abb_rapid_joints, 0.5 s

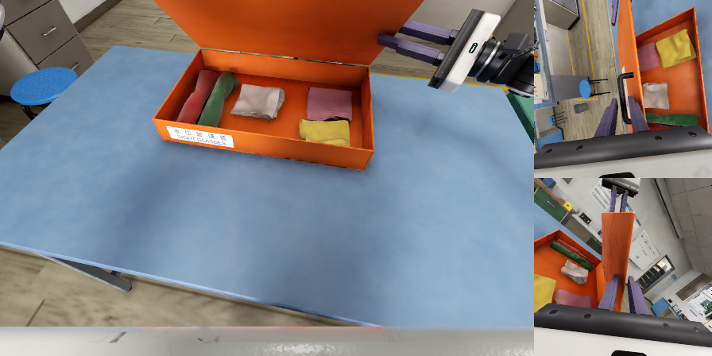R joints 76 55 -88 64 9 47 -145, 680 -248 216, 58 82 0, 65 -46 61, 22. L joints 100 8 -68 54 -105 79 -59, 688 -1 304, 51 -31 -80, -80 16 -58, 24. Torso joints 304. Base. Head 0 55. Camera 142 0 462, 57 0 -82, 0 -100 0
T_ROB_R: MoveAbsJ [75.9,55.0,-88.3,63.6,8.7,47.3,-144.6], vmax, fine, tool0;
T_ROB_R: g_MoveTo 21.8;
T_ROB_L: MoveAbsJ [99.7,7.9,-67.8,54.1,-105.3,78.9,-59.2], vmax, fine, tool0;
T_ROB_L: g_MoveTo 24.2;
Set_torso [303.8];
Set_base [0.0,0.0,0.0];
Set_head [0.0,55.0];

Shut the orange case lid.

T_ROB_R: MoveAbsJ [75.9,55.3,-88.2,64.2,8.7,46.7,-144.7], vmax, fine, tool0;
T_ROB_R: g_MoveTo 18.8;
T_ROB_L: MoveAbsJ [99.7,7.9,-67.8,54.0,-105.3,78.8,-59.2], vmax, fine, tool0;
T_ROB_L: g_MoveTo 16.2;
